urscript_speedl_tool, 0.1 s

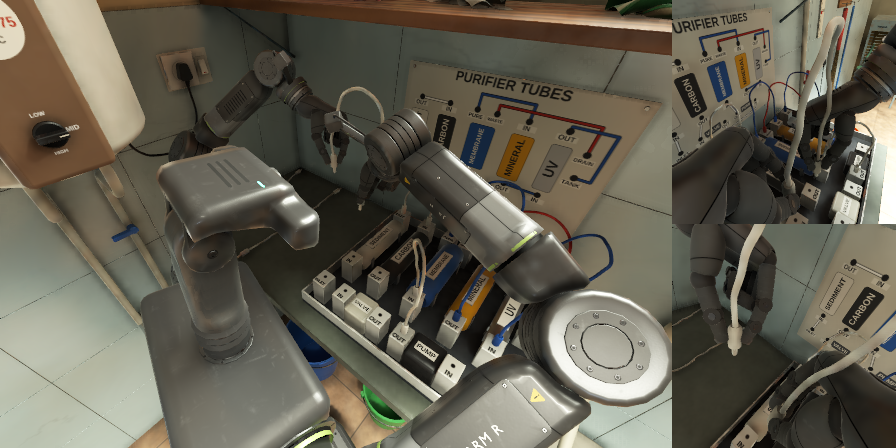R 56 362 520, -29 95 14, 39 -2 92, 6, tips 15 35 124, 24 56 126, 7 56 125, -11 43 56, -22 42 51. L -7 310 585, 9 81 -57, -99 2 -12, 2, tips 15 -35 124, 17 -60 125, 7 -45 62, -10 -43 56, -22 -42 51. Base. Camera 1569, 0 65 76, 100 0 0

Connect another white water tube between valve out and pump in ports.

speedl(in_tool([-0.133, -0.112, -0.150, -0.01, -0.01, -0.03]), a=5) # right
rq_move(255) # right
set_thumb([0.000, 0.000, 0.000]) # right
set_index([0.000, 0.000, 0.000]) # right
set_middle([0.000, 0.000, 0.000]) # right
set_ring([0.000, 0.000, 0.000]) # right
set_little([0.000, 0.000, 0.000]) # right
speedl(in_tool([0.071, -0.050, 0.139, -0.05, 0.00, 0.17]), a=5) # left
rq_move(254) # left
set_thumb([0.000, 0.000, 0.000]) # left
set_index([0.000, 0.000, 0.000]) # left
set_middle([0.000, 0.000, 0.000]) # left
set_ring([0.000, 0.000, 0.000]) # left
set_little([0.000, 0.000, 0.000]) # left
set_base([0.000, 0.000, 0.00])
